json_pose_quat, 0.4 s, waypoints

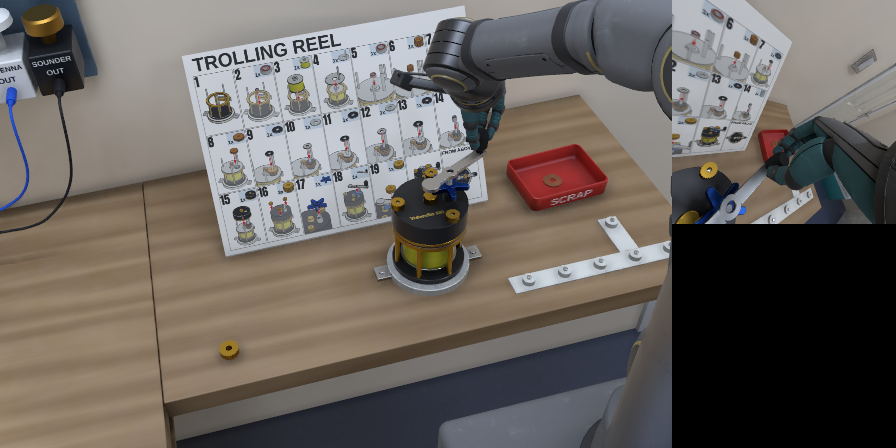R 519 14 1019, 0 0 -100, 67 -75 0, 14, tips 13 26 104, 20 52 105, 6 53 105. Base. Camera -220 350 1658, 70 -13 -70, -23 -97 -6
{"arm": {"position": [0.519, 0.014, 1.019], "rotation": [0.002, -0.934, -0.357, -0.001], "gripper": 0.014, "thumb": [0.013, 0.026, 0.104], "index": [0.020, 0.052, 0.105], "middle": [0.006, 0.053, 0.105]}, "base": [0.000, 0.000, 0.000]}

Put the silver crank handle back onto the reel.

{"arm": {"position": [0.519, 0.014, 1.015], "gripper": 0.000, "thumb": [0.014, 0.039, 0.100], "index": [0.019, 0.045, 0.103], "middle": [0.005, 0.046, 0.102]}}
